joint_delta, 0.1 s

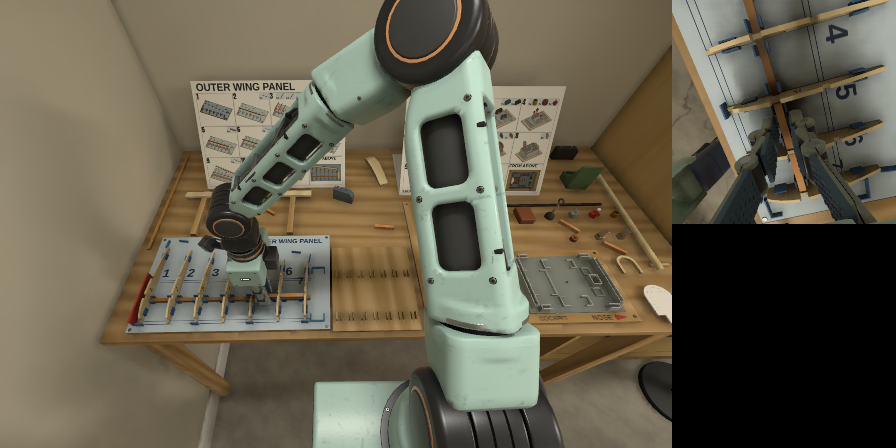R joints -2 46 53 122 -58 43 4, 310 291 893, 0 0 -100, 100 1 0, 15. Torso joints 406. Base. Head -1 52. Camera -4 134 1536, 62 -1 -78, -1 -100 0

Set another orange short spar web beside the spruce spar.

R506493509501510506493499
